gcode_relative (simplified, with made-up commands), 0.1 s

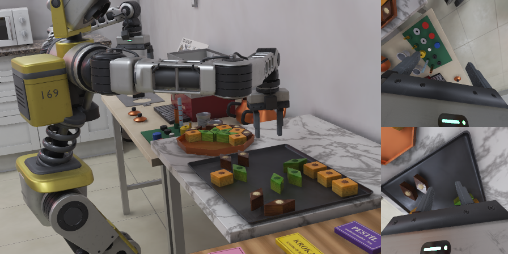R 482 -269 87, 0 0 -100, 91 -42 0, 52. L 340 301 221, 0 0 -100, -59 81 0, 110. Base. Camera -363 -1350 528, 46 84 -29, 86 -50 -7

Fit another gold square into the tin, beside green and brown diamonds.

T1 G91 G1 X3.2 Y-23.0 Z-0.2 A0.2 B-0.2 C2.3 S51.8
